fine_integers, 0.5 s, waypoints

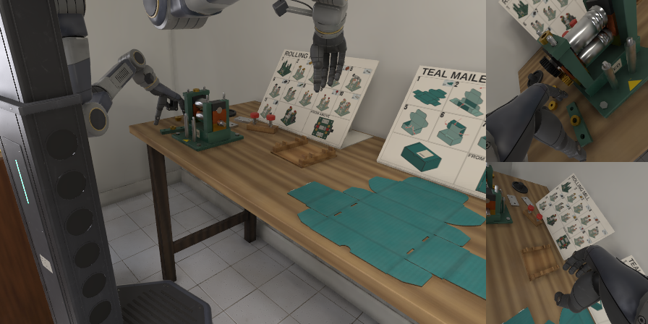R 375 -373 247, 0 0 -100, 94 35 0, 44, tips 15 17 124, 22 76 126, 4 76 126, -13 76 121, -27 78 109. L 400 188 46, 0 0 -100, -90 44 0, 96, tips 15 11 123, 24 -104 125, 7 -105 125, -10 -40 65, -22 -39 59. Base. Camera -405 -717 411, 74 54 -41, 59 -81 0
37468,-37340,24721,17905,25789,-6,4361,1502,1748,12418,2152,7604,12568,413,7613,12573,-1267,7629,12121,-2735,7828,10897,40002,18791,4578,16556,-26683,-53,9600,1467,1149,12322,2368,-10366,12502,680,-10536,12531,-955,-4025,6548,-2159,-3855,5947,0,0,0

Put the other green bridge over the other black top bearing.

37496,-37377,24694,17908,25794,-3,4356,1519,1730,12417,2148,7665,12564,417,7618,12569,-1264,7634,12117,-2741,7843,10896,40019,18736,1687,16588,-26662,-54,9599,1473,1147,12323,2395,-10578,12399,678,-10554,12528,-956,-4025,6557,-2128,-3860,5890,-3,-1,1
